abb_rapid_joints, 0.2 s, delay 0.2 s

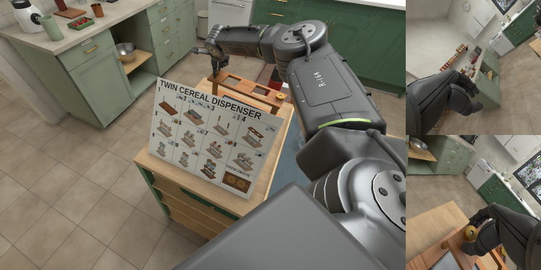R joints 96 43 -121 53 74 -52 70, 672 -461 180, 0 0 -100, 69 -73 0, 41, tips 12 13 104, 20 66 105, 5 66 105, -8 34 55, -18 33 50. L joints 116 73 -94 96 103 -51 -9, 572 330 455, 36 -11 -93, -79 50 -36, 16, tips 13 -25 105, 20 -53 105, 5 -54 106, -8 -34 55, -18 -33 50. Torso joints 853. Base. Head -33 52. Camera 118 -40 636, 52 -33 -79, -54 -84 0
T_ROB_R: MoveAbsJ [95.8,42.9,-121.2,53.1,74.2,-52.5,70.0], vmax, fine, tool0;
T_ROB_R: g_MoveTo 40.5;
T_ROB_R: Set_thumb [12.2,12.7,104.2];
T_ROB_R: Set_index [19.9,66.0,105.3];
T_ROB_R: Set_middle [4.8,65.8,104.6];
T_ROB_R: Set_ring [-8.4,33.8,55.3];
T_ROB_R: Set_little [-18.3,33.0,50.0];
T_ROB_L: MoveAbsJ [116.0,73.2,-93.9,96.3,102.5,-51.3,-8.8], vmax, fine, tool0;
T_ROB_L: g_MoveTo 16.2;
T_ROB_L: Set_thumb [12.9,-24.7,104.6];
T_ROB_L: Set_index [19.7,-53.2,105.3];
T_ROB_L: Set_middle [5.3,-53.8,105.6];
T_ROB_L: Set_ring [-7.9,-34.0,55.3];
T_ROB_L: Set_little [-17.7,-33.0,50.2];
Set_torso [853.0];
Set_base [0.0,0.0,0.0];
Set_head [-32.5,52.0];

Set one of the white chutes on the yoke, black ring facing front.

T_ROB_R: MoveAbsJ [99.0,44.1,-120.1,55.1,74.2,-55.8,68.5], vmax, fine, tool0;
T_ROB_R: g_MoveTo 40.8;
T_ROB_R: Set_thumb [11.9,12.5,104.2];
T_ROB_R: Set_middle [4.2,65.8,104.6];
T_ROB_R: Set_ring [-8.4,33.7,55.3];
T_ROB_R: Set_little [-18.1,33.1,50.1];
T_ROB_L: g_MoveTo 16.7;
T_ROB_L: Set_thumb [12.9,-24.5,104.6];
T_ROB_L: Set_index [20.2,-52.9,105.3];
T_ROB_L: Set_middle [5.2,-53.5,105.5];
T_ROB_L: Set_ring [-7.9,-34.0,55.4];
T_ROB_L: Set_little [-17.5,-33.1,50.2];
